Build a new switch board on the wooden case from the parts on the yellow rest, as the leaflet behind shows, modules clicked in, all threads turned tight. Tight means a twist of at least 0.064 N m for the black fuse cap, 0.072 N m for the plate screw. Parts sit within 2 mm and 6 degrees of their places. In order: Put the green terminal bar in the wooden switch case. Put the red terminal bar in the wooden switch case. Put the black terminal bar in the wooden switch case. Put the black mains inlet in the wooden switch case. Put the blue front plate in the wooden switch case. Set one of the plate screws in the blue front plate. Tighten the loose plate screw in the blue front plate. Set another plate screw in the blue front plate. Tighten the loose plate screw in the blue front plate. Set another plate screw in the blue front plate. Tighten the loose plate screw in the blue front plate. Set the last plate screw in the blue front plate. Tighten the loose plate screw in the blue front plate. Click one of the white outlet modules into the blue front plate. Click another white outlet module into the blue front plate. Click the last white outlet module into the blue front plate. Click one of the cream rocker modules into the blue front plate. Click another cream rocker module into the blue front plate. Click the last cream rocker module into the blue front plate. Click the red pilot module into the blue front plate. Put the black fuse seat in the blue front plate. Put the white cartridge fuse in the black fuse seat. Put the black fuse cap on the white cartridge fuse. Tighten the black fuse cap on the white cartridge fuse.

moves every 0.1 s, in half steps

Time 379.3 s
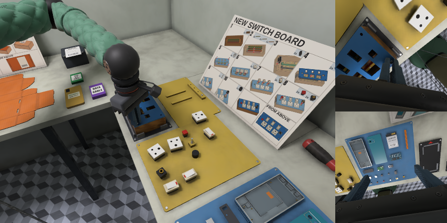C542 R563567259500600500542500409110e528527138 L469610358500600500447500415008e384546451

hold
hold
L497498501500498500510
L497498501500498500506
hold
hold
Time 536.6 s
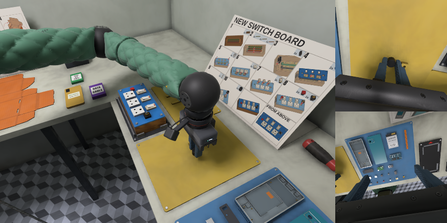C542 R564567259500600500542500409110e528527138 L515616334500600500458500591020e432567428

L482420515500482500500
L467420529499462502500
L449434544499442502500
L434456557500424500500
L427478564500416500500
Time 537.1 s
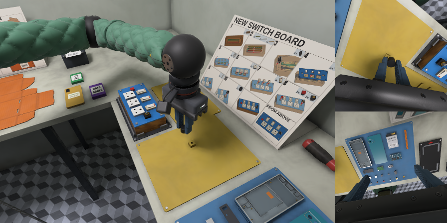C542 R563567259500600500542500409110e528528139 L505599342501600500426500567020e422560436

L424492567499412502500
L421496568499410502500e403498541
L422498566500410500500
L425500565500412500500
L431502559499422502500
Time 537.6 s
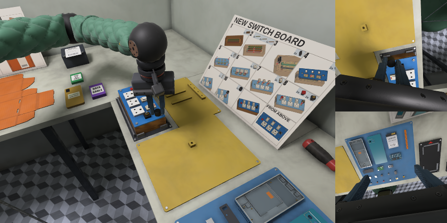C542 R563567259500600500542500409110e528528138 L486598359501600500400501494020e396559446

L443506550499434502500
L464514532500456500500
L480522516500476500500
L492516506
hold
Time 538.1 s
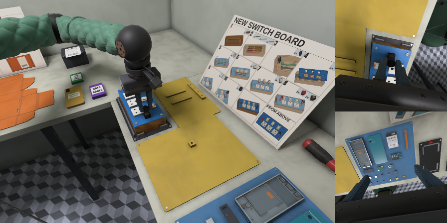C542 R563567259500600500542500409110e528528138 L477602367500600500408500460020e382560449

hold
hold
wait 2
L499498497
hold
hold
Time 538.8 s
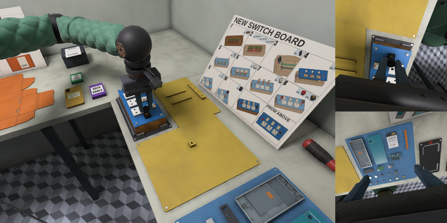C542 R563567259500600500542500409110e528528139 L477602367500600500408500460020e383560449

hold
L498500499
L497502501
L497504501
L498506499
L498508499
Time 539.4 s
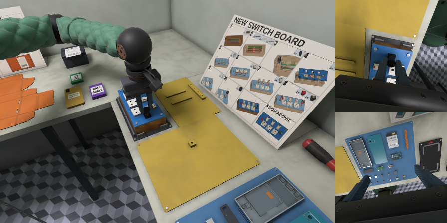C542 R563567259500600500542500409110e528528138 L477604367500600500408500460020e382561449

L498508499
L498508499
L498506499
L498504499
L498500499
L498498499
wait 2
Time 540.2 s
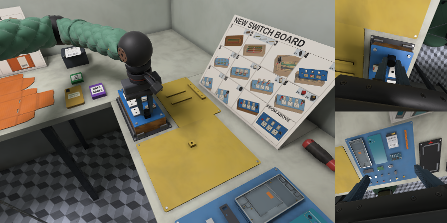C542 R563567259500600500542500409110e528528138 L477606367500600500408500460020e382562449

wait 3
L498498499500500500509
L498498499500506500500
L498498499500544500500
L498498499500588500500
L498498499500610500500
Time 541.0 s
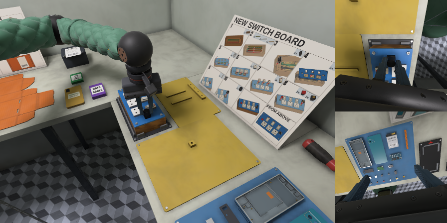C542 R563567259500600500542500409110e528528138 L477606367500600500401500489020e382561449

L498498499501616498500e509490499
L498498499501614498500
L498498499500612500500
L498498499500614500500e508490501
L498498499500616500500
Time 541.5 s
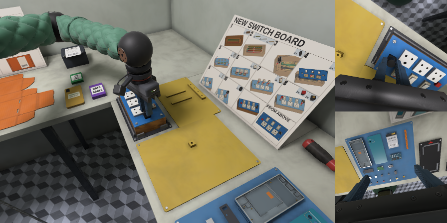C542 R563567259500600500542500409110e528528138 L477606367500600500432500573020e383558449

L498498499500614500500
L498498499500616500500
L498498499500614500500e506488502
L498498499500616500500
L498498499500614500500
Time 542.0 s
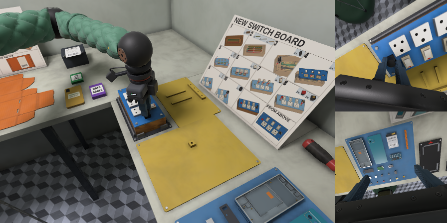C542 R563566259500600500542500409110e528528139 L477606367500600500538500593020e383555450

L498498499500614500500
L499498497500614500500
L499498497500616500500e508490501
L499498497498616499500
L498498499498616499500
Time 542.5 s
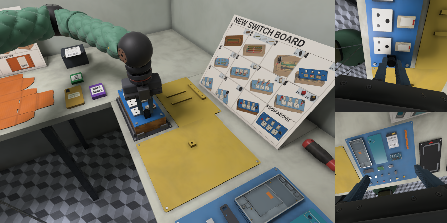C542 R563567259500600500542500409110e528528138 L477606367500600500599500515020e383552450

L498498499500614500500
L498498499500614500500e508490501
L498498499500614500500
L498498499500614500500
L498498499501612498500
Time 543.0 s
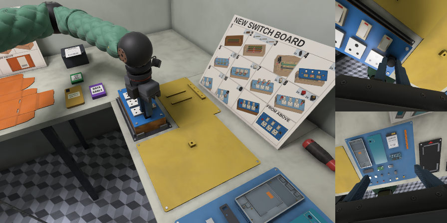C542 R563567259500600500542500409110e528528138 L477606367500600500564500423020e383550451

L498498499501614498500e510494497
L498498499500614500500
L498498499500614500500
L498498499500614500500e509494499
L499498497500582500500
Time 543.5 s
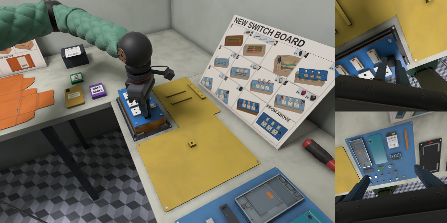C542 R563567259500600500542500409110e528528138 L477606367500600500467500405020e383548451

L499498497500538500500
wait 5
L498498499
hold
hold
hold
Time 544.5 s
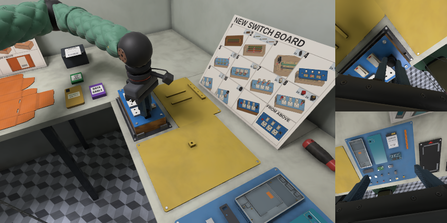C542 R563567259500600500542500409110e528528138 L477606367500600500452500412020e383548451

L498498499500500500510
L498498499500500500505
hold
hold
hold
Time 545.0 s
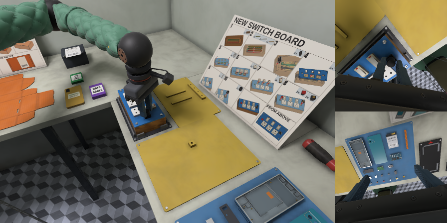C542 R563567259500600500542500409110e528528138 L477606367500600500452500412025e383548451

hold
L498496499500484500500
L499496497500442500500
L499496497500404500500
L498496499500386500500e508512496
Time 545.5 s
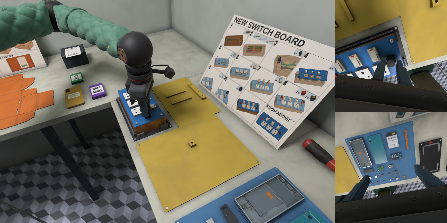C542 R563567259500600500542500409110e528528138 L477606366500600500498500400025e384549451

L497496501500384500500
L500498500501386498500
L498498499500384500500e504508499
L498498499500386500500
L498496499500384500500
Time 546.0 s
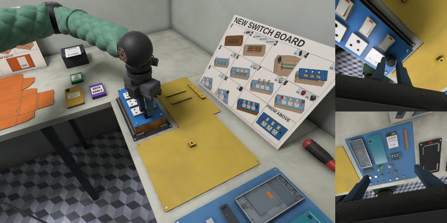C542 R563567259500600500542500409110e528528138 L477606367500600500585500447025e383550451

L498500499500384500500
L498498499501382498500
L498498499501384498500e505510498
L498496499500384500500
L497496501500384500500
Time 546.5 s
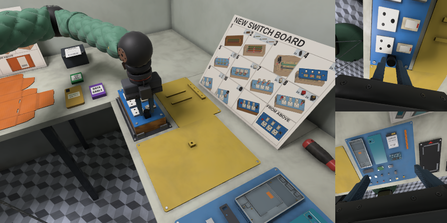C542 R563567259500600500542500409110e528527138 L477606367500600500589500546025e383553450

L498498499500384500500e504510499
L498500499500382500500
L498498499500386500500
L498498499501384498500
L498496499501384498500
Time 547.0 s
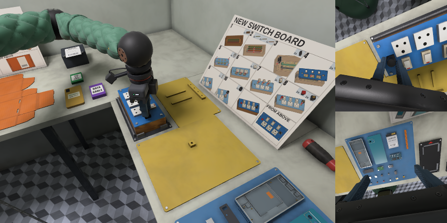C542 R563567259500600500542500409110e528528138 L477606367500600500505500600025e383556450

L498498499500384500500e505512498
L498498499500384500500
L498498499500384500500
L498498499500384500500e505514498
L498498499500384500500
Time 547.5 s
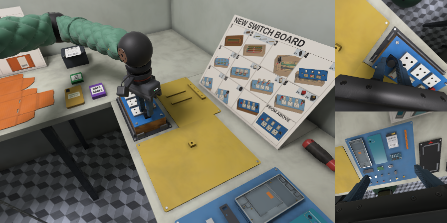C542 R563567259500600500542500409110e528528138 L477606367500600500417500555025e383559449

L498496499500386500500
L498498499500384500500
L497498501500382500500e503512497
L498498499500390500500
L498498499500428500500
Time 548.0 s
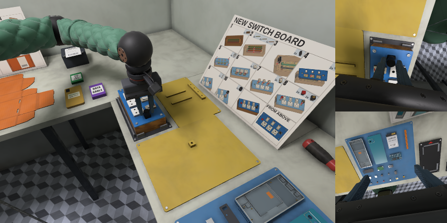C542 R563567259500600500542500409110e528528138 L477606366500600500408500460025e382562449

L498498499500474500497
L499496502500496500496
hold
L498498499501500498497
hold
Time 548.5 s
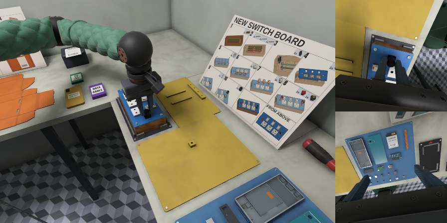C542 R563567259500600500542500409110e528528138 L477606367500600500410500456020e382562449

hold
L498498499500508500496
L498498499500548500509
L498498499500590500500
L498498499500612500500e508490501
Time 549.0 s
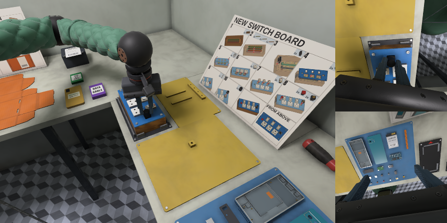C542 R563567259500600500542500409110e528528138 L477606367500600500401500486020e382562449

L498498499500616500500
L498498499500618500500
L498498499500614500500e508488501
L498498499500614500500
L498498499501618498500
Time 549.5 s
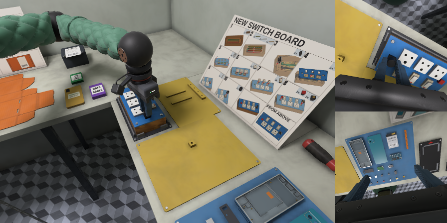C542 R563566259500600500542500409110e528528139 L477606367500600500438500579021e383558449

L498498499501616498500
L498498499500616500500e506490502
L498498499500618500500
L499498497500618500500
L499498497500614500500
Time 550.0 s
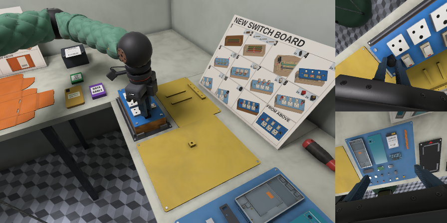C542 R563567259500600500542500409110e528528138 L477606367500600501547499588021e383556450

L499498497500614500500e508490501
L499498497497614501500
L499498497499616502500
L498498499500618500500
L498498499500618500500e506488502
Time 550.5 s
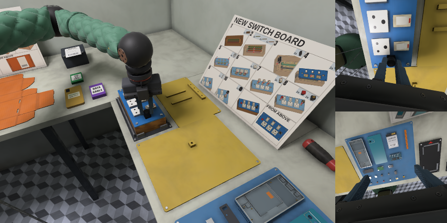C542 R563567259500600500542500409110e528528138 L477606367500600500600500505020e383553450

L498498499500618500500
L498498499500616500500
L498498499500614500500
L498498499500618500500
L498498499500618500500e506488502
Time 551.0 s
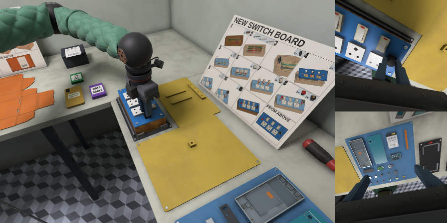C542 R563567259500600500542500409110e528528138 L477606367500600500554500416020e383551451

L500498500500616500500
L500498500500616500500
L500498500500616500500
L499498497500616500500
L499498497500582500500
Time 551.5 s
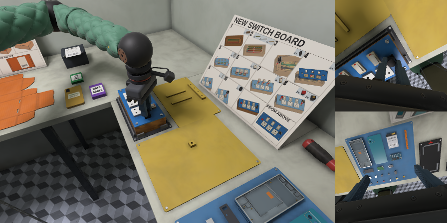C542 R563567259500600500542500409110e528528139 L477606367500600500457500410020e384548451

L499496497500538500500
hold
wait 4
L498498499500500500510
L498498499500500500505
hold
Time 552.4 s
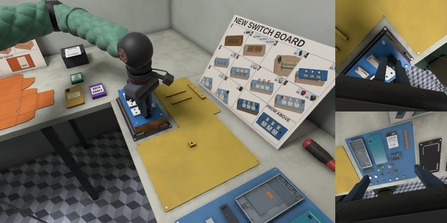C542 R563567259500600500542500409110e528528138 L477606367500600500449500414025e384548451

hold
L498498499498476499500e504498499
L498498499500434500500
L497496501500402500500
L498496499500392500500
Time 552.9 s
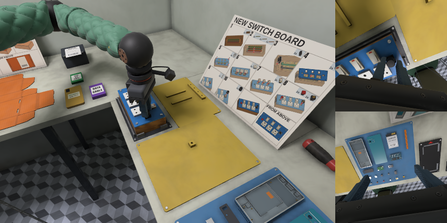C542 R563567259500600500542500409110e528528138 L478606367500600500486500401025e384549451

L497498501501390498500
L498498499501390498500e508508496
L498498499500390500500
L498498499498388499500
L498498499498388499500
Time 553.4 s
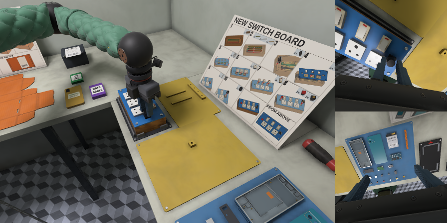C542 R563567259500600500542500409110e528528138 L477606367500600500575500434025e383551451

L498498499500392500500e507508498
L498496499500412500500
L498498499500454500500
L498496499500488500497
L498498499500500500496
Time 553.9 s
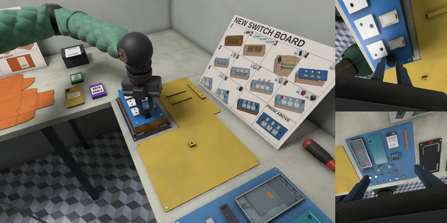C542 R563567259500600500542500409110e528528138 L477606367500600500599500487025e383552450

hold
L497498501500500500497
hold
hold
L498498499501524498500
L498498499501564498500
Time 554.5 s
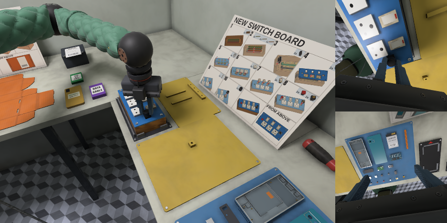C542 R563567259500600500542500409110e528528138 L477606367500600500598500482020e383552450

L498498499500596500496
L498498499500608500509
L498498499500610500500e508488501
L498498499500608500500
L498498499500586500500
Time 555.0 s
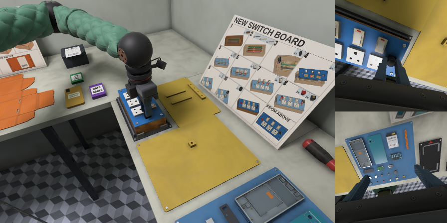C542 R563567259500600500542500409110e528528139 L477606367500600500545500411020e383549451

L498498499500544500500
hold
hold
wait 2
L498498499501500498490
hold
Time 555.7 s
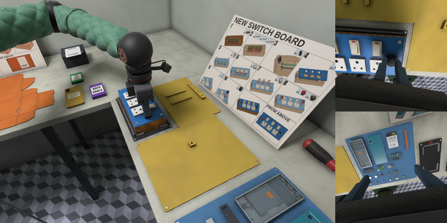C542 R563567259500600500542500409110e528528139 L477606367500600500527500404020e383549451

hold
L500498500500502500500
L500498500500514500500
L498498499500526500500
L498498499500532500500
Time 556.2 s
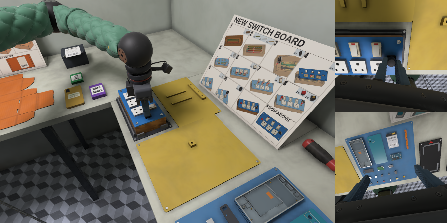C542 R563567259500600500542500409110e528528139 L477606367500600500518500402020e383549451

L498498499500534500500
L498498499500536500500
L499498497500534500500
L499498497500520500500
L499498497500508500500
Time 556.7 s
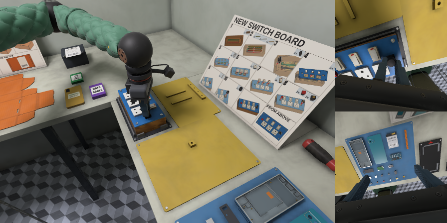C542 R563567259500600500542500409110e528528139 L477606367500600500492500400020e383549451

hold
hold
L499498497500500500510
hold
hold
hold
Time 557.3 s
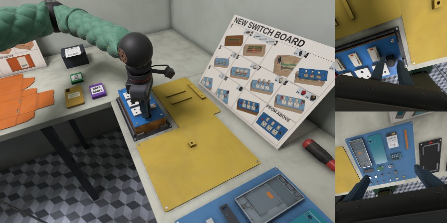C542 R563567259500600500542500409110e528528138 L477606366500600500490500400030e384549451

L497494501
L497476501
L497452501
L496426505501498498500e501468504
L490410516500494500540e492458506
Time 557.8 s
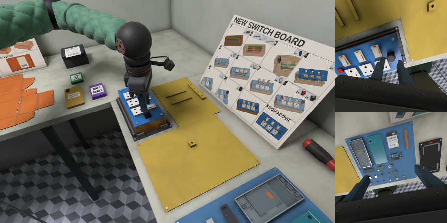C542 R563567259500600500542500409110e528528138 L477600367500600500490500400030e383545451

L481402536500484500540
L473408554500476500540
L466418569500470500540
L465432570500470500540
L472450558500476500539
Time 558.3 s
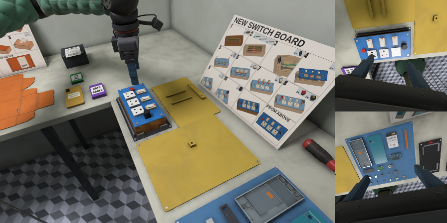C542 R563566259500600500542500409110e528528138 L471576381500600500511500401091e368536453

L479462542500482500500
L489480519
L495490507500496500500
hold
hold
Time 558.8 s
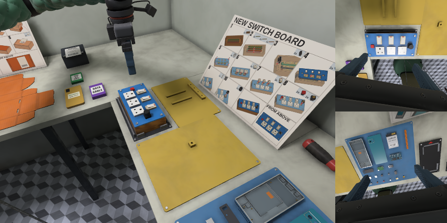C542 R563567259500600500542500409110e528528139 L468572387500600500520500402110e362534454

L499498497
hold
hold
hold
hold
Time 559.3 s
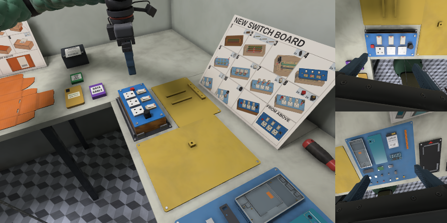C542 R563567259500600500542500409110e528528139 L468572386500600500520500402110e362534454

hold
hold
hold
hold
hold
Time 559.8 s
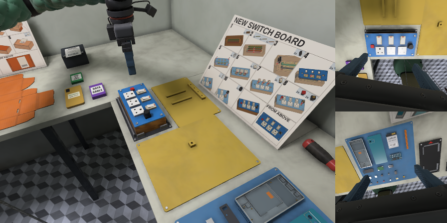C542 R563567259500600500542500409110e528528139 L468572386500600500520500402110e362534454

done
